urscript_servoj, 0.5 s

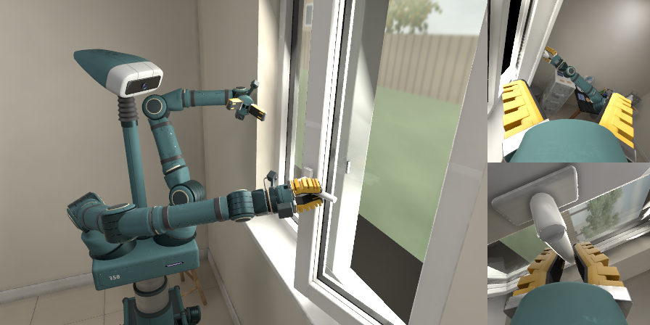R joints -20 77 70 54 -27 0 54, 590 421 1418, 33 92 20, 13 -25 96, 13. L joints 49 -47 -25 113 61 87 112, 150 395 1528, 98 -21 -7, -17 -92 36, 87. Torso joints 192. Camera 1244 -7 1807, -87 31 -38, 33 94 0
servoj([-0.3527, 1.3498, 1.2279, 0.9474, -0.4752, -0.0057, 0.9463]) # right
rq_move(217) # right
servoj([0.8577, -0.8248, -0.4410, 1.9772, 1.0648, 1.5190, 1.9518]) # left
rq_move(1) # left
set_torso([0.192])

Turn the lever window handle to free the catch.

servoj([-0.2467, 1.4641, 1.5550, 0.7943, -0.5026, 0.4075, 0.7297]) # right
rq_move(100) # right
servoj([0.8573, -0.8205, -0.4398, 1.9762, 1.0665, 1.5156, 1.9509]) # left
